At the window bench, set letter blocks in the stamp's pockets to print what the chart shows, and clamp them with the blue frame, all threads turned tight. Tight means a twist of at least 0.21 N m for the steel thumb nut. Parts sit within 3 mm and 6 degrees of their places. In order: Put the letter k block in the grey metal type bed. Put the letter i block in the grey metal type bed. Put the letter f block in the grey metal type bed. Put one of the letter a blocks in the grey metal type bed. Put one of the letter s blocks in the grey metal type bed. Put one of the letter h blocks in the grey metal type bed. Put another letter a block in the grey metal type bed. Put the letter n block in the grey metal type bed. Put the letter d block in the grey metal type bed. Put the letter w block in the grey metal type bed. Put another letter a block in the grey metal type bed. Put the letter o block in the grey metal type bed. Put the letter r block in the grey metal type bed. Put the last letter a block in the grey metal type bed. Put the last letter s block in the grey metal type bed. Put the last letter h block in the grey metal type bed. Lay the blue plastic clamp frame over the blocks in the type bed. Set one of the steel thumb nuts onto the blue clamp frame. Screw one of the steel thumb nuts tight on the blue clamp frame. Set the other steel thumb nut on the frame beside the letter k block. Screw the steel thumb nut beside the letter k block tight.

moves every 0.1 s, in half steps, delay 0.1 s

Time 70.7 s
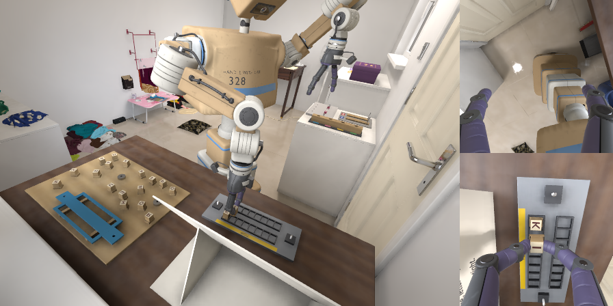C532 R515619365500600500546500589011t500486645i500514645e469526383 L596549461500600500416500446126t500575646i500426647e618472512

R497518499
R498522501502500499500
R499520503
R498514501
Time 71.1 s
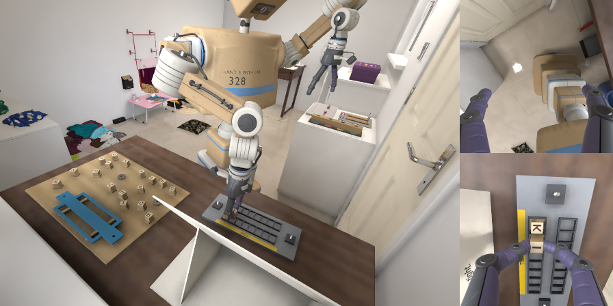C532 R514623365501600501547499589011t500486645i500514645e470529384 L596549461500600500416500446126t500575646i500426647e618472512

R498510501
R499506503
R499506503
R499506503
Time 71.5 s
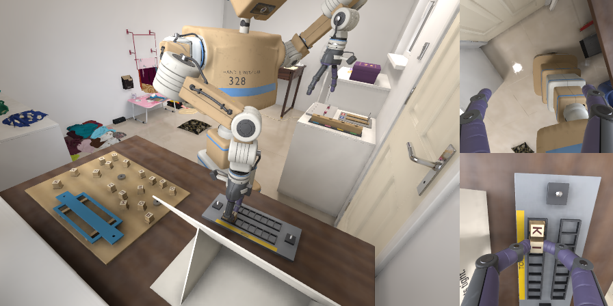C532 R515626365501600501547499589011t500486645i500514645e470530384 L596549461500600500416500446126t500575646i500426647e618472512

R499504503
hold
R498498501
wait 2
Rt500522489i500469483
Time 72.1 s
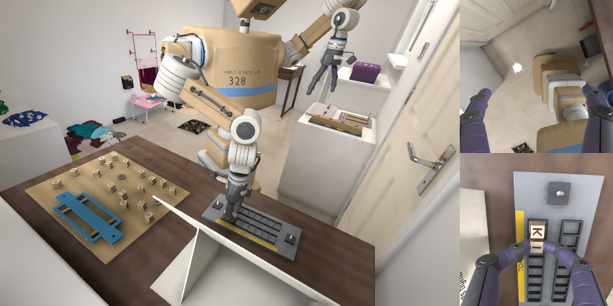C532 R514627365501600501547499589011t500486645i500514645e471531384 L596549461500600500416500446126t500575646i500426647e618472512

Rt500508497i500488496
Rt500499500i500501500
Rt500497500i500503500
R498496504t500495500i500504500
R498494504t500488500i500511500
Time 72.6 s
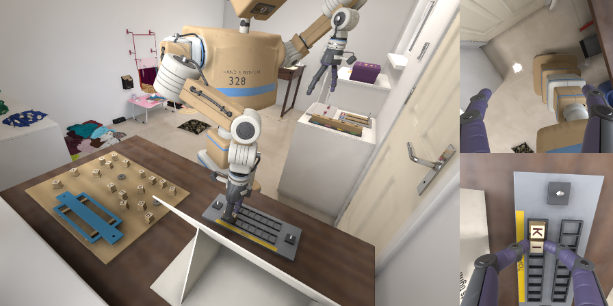C532 R514627365501600501547499589017t500483645i500517646e470531384 L596549461500600500416500446126t500575646i500426647e618472512

R499486503498502501500t500490501
R497478502
R485470510498500501500i500502501
R467466520
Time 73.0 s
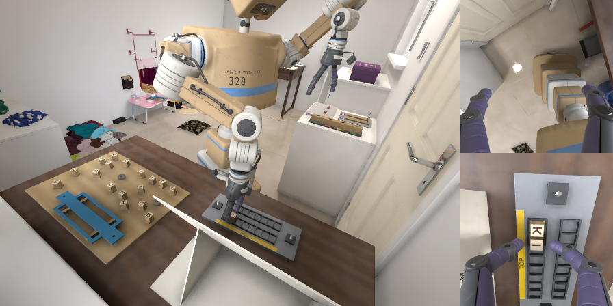C532 R514624365500600500547500588037t500473646i500527646e468529383 L596549461500600500416500446126t500575646i500426647e618472512

R443474529500498500500
R417488542
R398496553500496500500
R385496559
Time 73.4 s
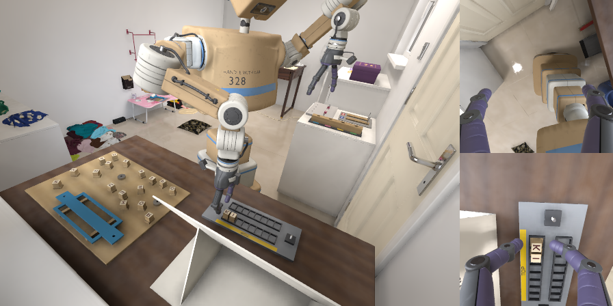C532 R503620370500600500546500589037t500473646i500527647e457527382 L596549461500600500416500446126t500575646i500426647e618472512

R382496561503496501500e389496518
R382498561e391496528
R379500563501496502500i500501500
R379498563
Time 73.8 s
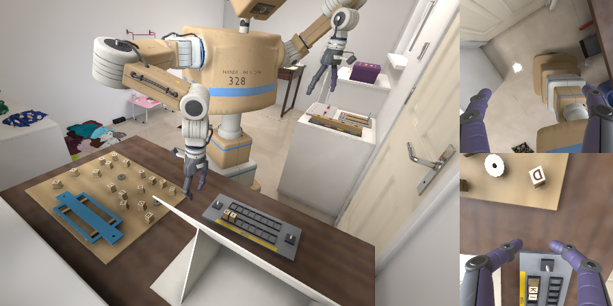C532 R477620384501600499544500590037t500473646i500527647e426526389 L596549461500600500416500446126t500575646i500426647e618471512

R383498563501498502500
R385498562503498501500
R396500554501496502500
R411500546
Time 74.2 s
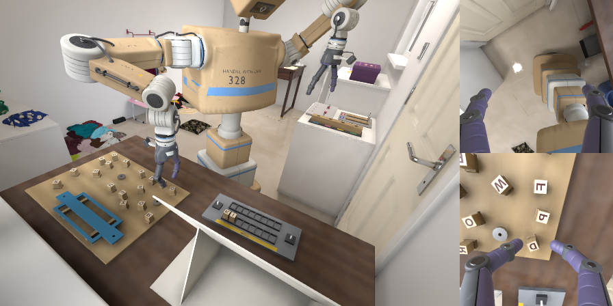C532 R452620397501600500542500591038t500473646i500527647e402529406 L596549461500600500416500446126t500575646i500426647e618472512

R439502534
R461504521501500502500
R483502511
R495500506
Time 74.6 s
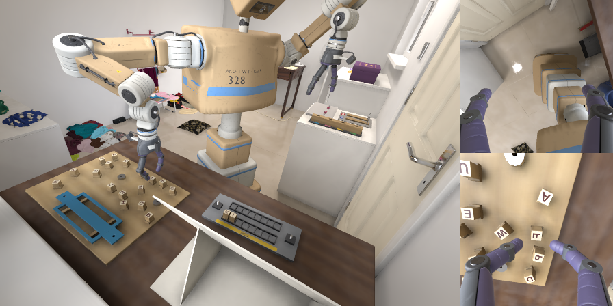C532 R441621403500600500541500591038t500473646i500527647e395530416 L596549461500600500416500446126t500575646i500426647e618472512

R499498503e501508502
hold
hold
hold
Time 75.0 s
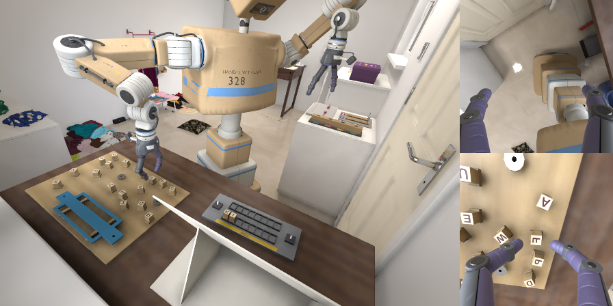C532 R440621403500600500541500591038t500473646i500527647e394531417 L596549461500600500416500446126t500575646i500426647e618472512

hold
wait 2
R503496501
hold
hold
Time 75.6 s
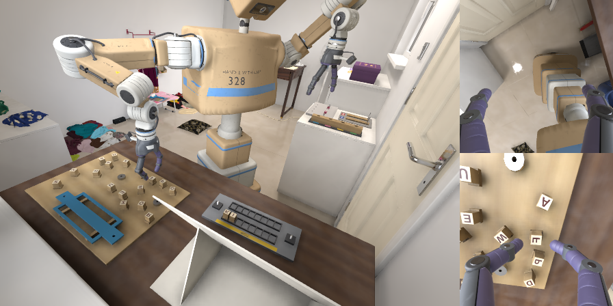C532 R441621403500600500541500591038t500473646i500527647e395531416 L596549461500600500416500446126t500575646i500426647e618472512

hold
R501508502500504500500t500505500i500494500
R501518502500506500500
R501522502t500505500i500494500
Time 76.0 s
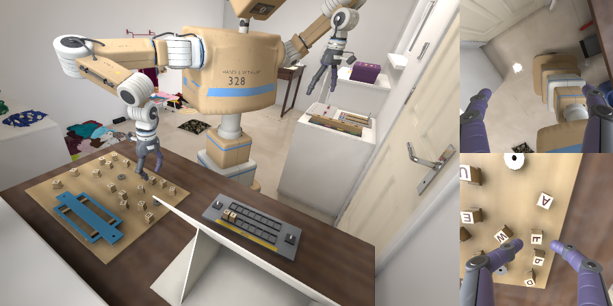C532 R441623403500600500543500590033t500475646i500525647e395531415 L596549461500600500416500446126t500575646i500426647e618472512

R499522503t500505500i500494500
R499516503t500505500i500494500
R499510503t500505500i500494500
Rt500505500i500494499
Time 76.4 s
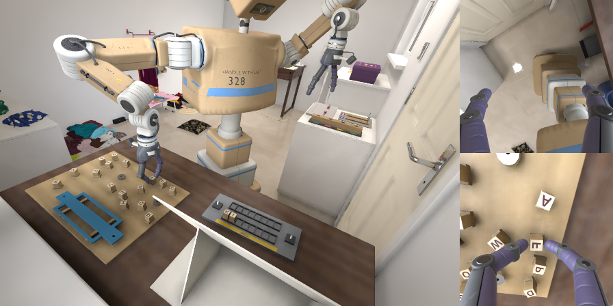C532 R441627403500600500543500590019t500482646i500518647e396531414 L596549461500600500416500446126t500575646i500426647e618472512

Rt500505500i500494499
Rt500505498i500491497
R501494504t500516492i500474487
R501486504t500527485i500461475
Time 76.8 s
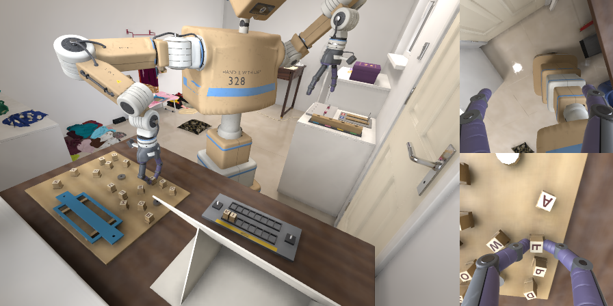C532 R441627403500600500543500590014t500484646i500515647e396531414 L596549461500600500416500446126t500575646i500426647e618472512

R501474502t500529483i500458471
R504458492t500529483
R508448480500502500500
R521460457t500528484
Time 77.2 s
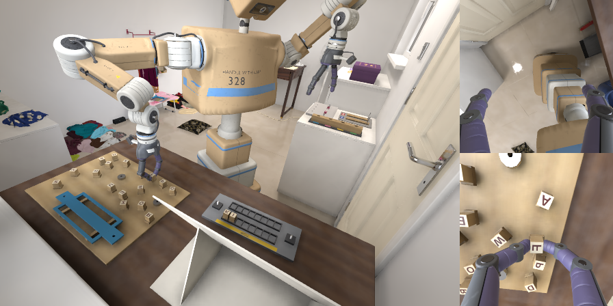C532 R441623402500600500543500590011t500486645i500514646e395531415 L596549461500600500416500446126t500575646i500426647e618472512

R537476434
R561490415
R579494410e584480414
R597496415e603478413
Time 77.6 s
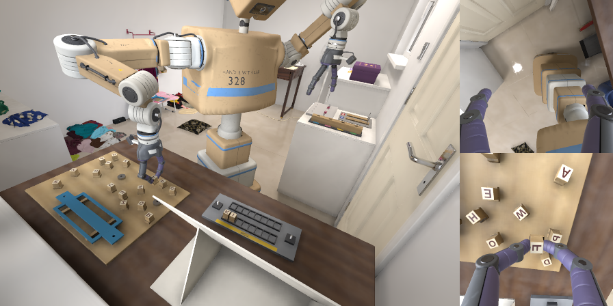C532 R450618387500600501544499590011t500486645i500514646e407528401 L596549461500600500416500446126t500575646i500426647e618472512

R608494424497502499500
R615496441
R623496453497502499500
R627498462
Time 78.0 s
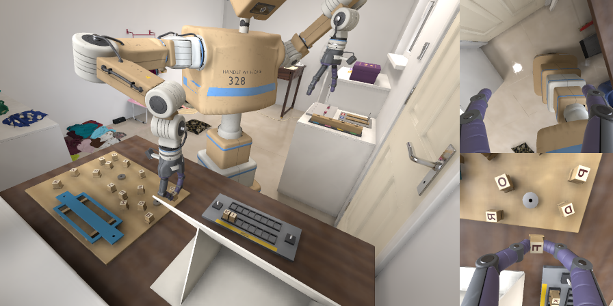C532 R470617373500600501545499589011t500486645i500514646e425526389 L596549461500600500416500446126t500575646i500426647e618472512

R628496468
R633496475
R630496482e635498495
R614500490497502499500
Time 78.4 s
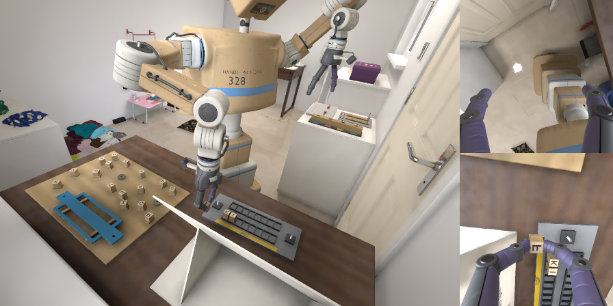C532 R497617365500600501545500589011t500486645i500514646e452526382 L596549461500600500416500446126t500575646i500426647e618472512

R599500493
R568504497
R540504499499500498500
R518502502
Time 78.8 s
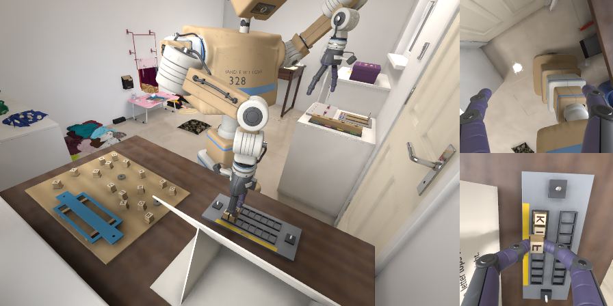C532 R517618362499600500546500589011t500486645i500514646e473527384 L596549461500600500416500446126t500575646i500426647e618472512

R504500502
R498498501
hold
R498498501
R497508502503500498500
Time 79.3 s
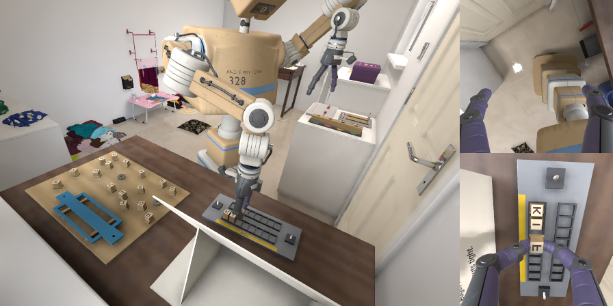C532 R520619362500600500546500589011t500486645i500514646e476527385 L596549461500600500416500446126t500575646i500426647e618472512

R496518501505500497500
R496522501
R497520502502500499500
R498516504
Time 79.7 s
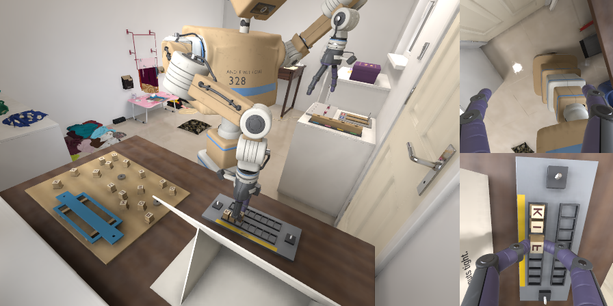C532 R519622362501600502546497589011t500486645i500514646e476530385 L596549461500600500416500446126t500575646i500426647e618472512

R499512503
R499508503
R499506503
R499504503
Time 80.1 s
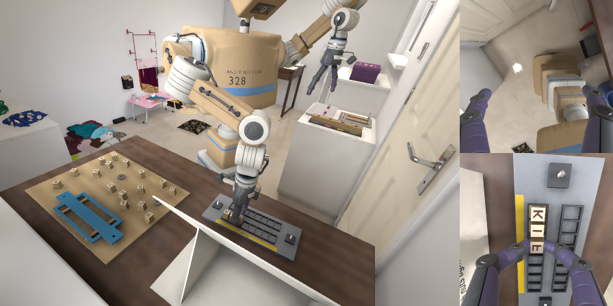C532 R519626362501600503546497589011t500486645i500514646e477532385 L596549461500600500416500446126t500575646i500426647e618472512

R499504503
hold
hold
hold
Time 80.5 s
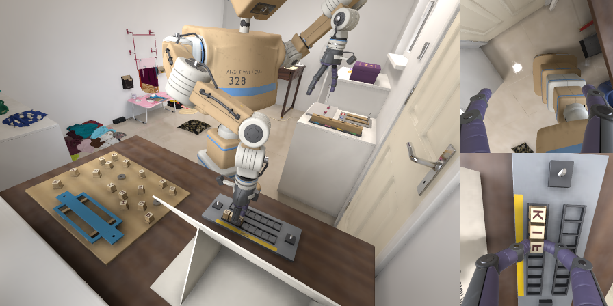C532 R519627362501600503546497589011t500486645i500514646e477533385 L596549461500600500416500446126t500575646i500426647e618472512

hold
hold
R495498503
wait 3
R498498504500498500500t500515494i500476489
Rt500499500i500499500
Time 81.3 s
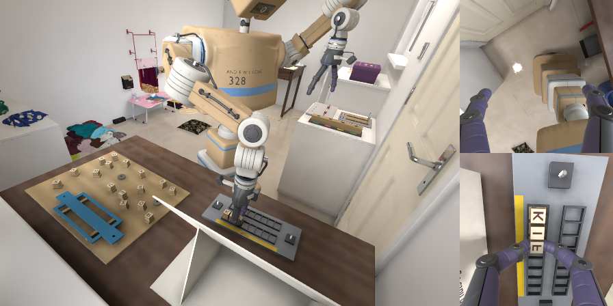C532 R519627362502600503546497589011t500486645i500514646e476533385 L596549461500600500416500446126t500575646i500426647e618472512

Rt500498500i500502500
Rt500496500i500504500
R498496501t500491500i500510500
R499492503t500489500i500510500
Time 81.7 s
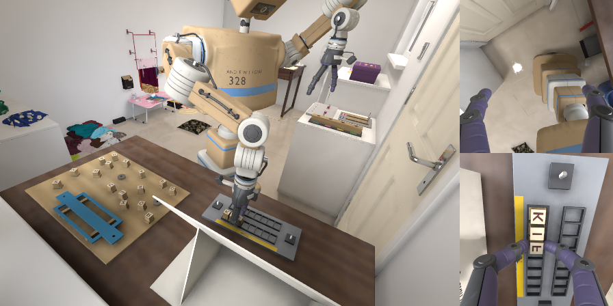C532 R519627362501600503545497589022t500480645i500519647e476533385 L596549461500600500416500446126t500575646i500426647e618472512

R499484503497502502500t500494501i500507500
R496478505495500503500
R485468510495494503500
R468464517498486501500
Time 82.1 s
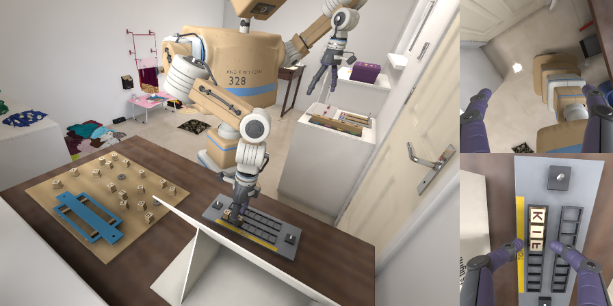C532 R519624363500600501545499589035t500474646i500526647e476531385 L596549461500600500416500446126t500575646i500426647e618472512

R439474527500476500500
R417488537500464500500
R394496548500456500500
R383496555503450501500e386488500
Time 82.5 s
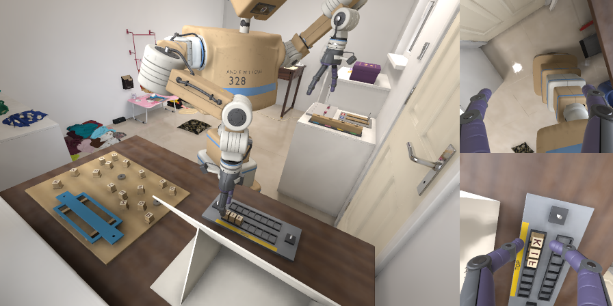C532 R505620369500600499526501597035t500474646i500526647e462527382 L596549461500600500416500446126t500575646i500426647e618472512

R380498558503448501500e385488513
R380498558503448501500e386490522
R378496556501448502500e386498532
R380498558501448502500e384506543
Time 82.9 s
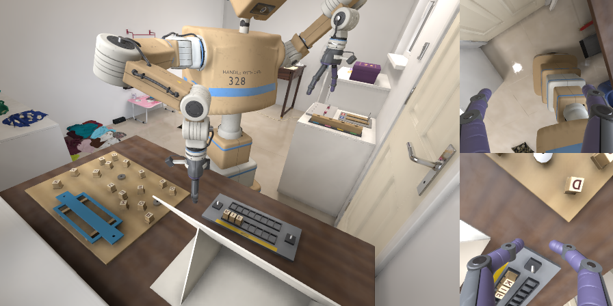C532 R480620380500600499489501599035t500474646i500526647e437525385 L596549461500600500416500446126t500575646i500426647e618472512

R378498556501448502500
R380498558501448502500
R381498557501448502500
R380498558501446502500
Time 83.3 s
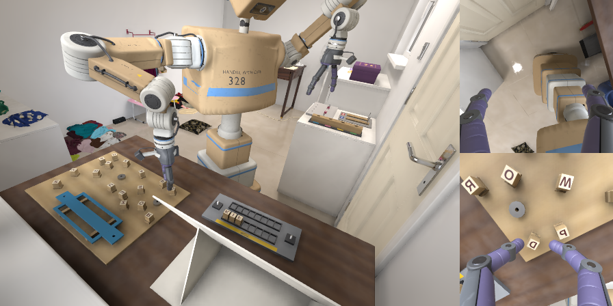C532 R452620394500600499449501586035t500474646i500526647e405528403 L596549461500600500416500446126t500575646i500426647e618472512

R381498559501446502500
R379498561501446502500e415508642 Le499500498
R378500559500446500500e434476642
R376498556501446502500e456448631
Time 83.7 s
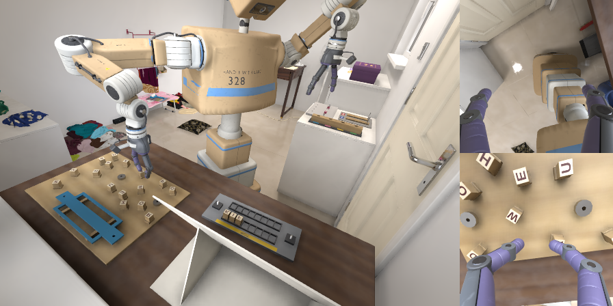C532 R427620406501600500421501561035t500474646i500526647e387530433 L596549461500600500416500446126t500575646i500426647e618472512

R376496556499446503500e473450625
R379496553498448501500e487468620
R393498549498452501500
R411502544498458501500
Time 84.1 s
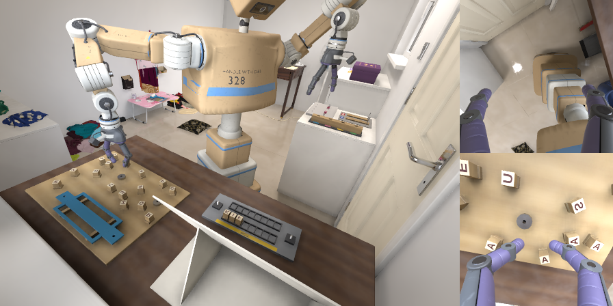C532 R403620417500600500404500529035t500474646i500526647e383522457 L596549461500600500416500446126t500575646i500426647e618472512

R437502531498470501500
R463504520500482500500
R482502512
hold
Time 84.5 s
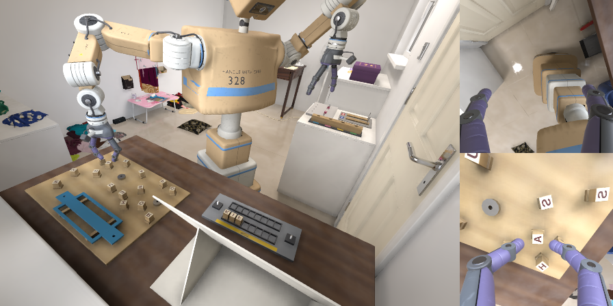C532 R393621421500600500401500514035t500474646i500526647e384520464 L596549461500600500416500446126t500575646i500426647e618472512

hold
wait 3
R503496501
R504496499
hold
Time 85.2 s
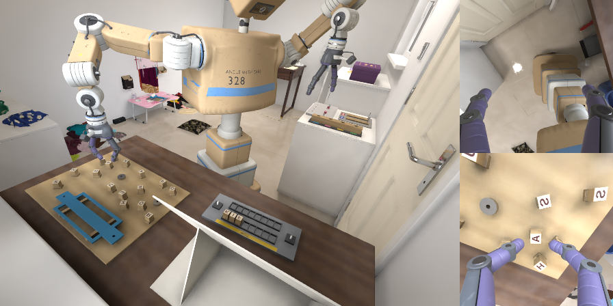C532 R393621421500600500401500514035t500474646i500526647e384520464 L596549461500600500416500446126t500575646i500426647e618472512

R501498502
hold
R499498503500498500500
R501506502500496500500
R503516501500494500500
R503524501e497518492
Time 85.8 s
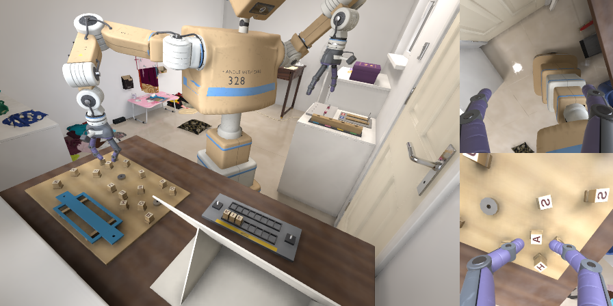C532 R393622421500600500401500512035t500474646i500526647e384521462 L596549461500600500416500446126t500575646i500426647e618472512

R501524502e498522497
R501516502
R501508502
hold
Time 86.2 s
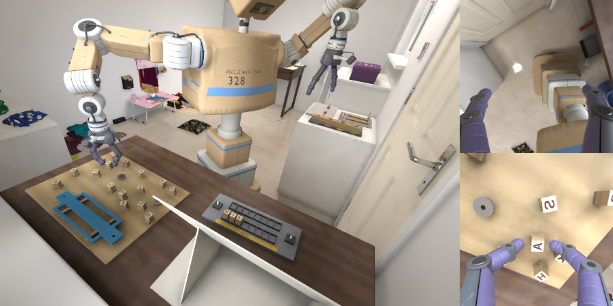C532 R394627421500600500401500511035t500474646i500526647e384524462 L596549461500600500416500446126t500575646i500426647e618472512

hold
hold
Rt500506500i500495500
R499498503
Rt500506500i500495500
